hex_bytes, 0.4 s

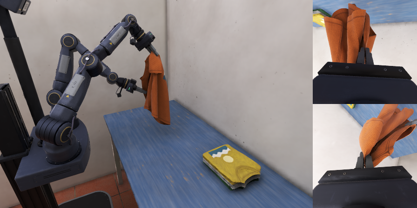R -11 180 1085, 61 79 9, -75 53 39, 4. L -93 423 1124, 88 47 8, -10 1 100, 2. Base. Camera 731, -2 42 91, 100 4 0

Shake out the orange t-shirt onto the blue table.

87B7E07EE7E47AF774F157DF8537437FA88B905FFF800800800
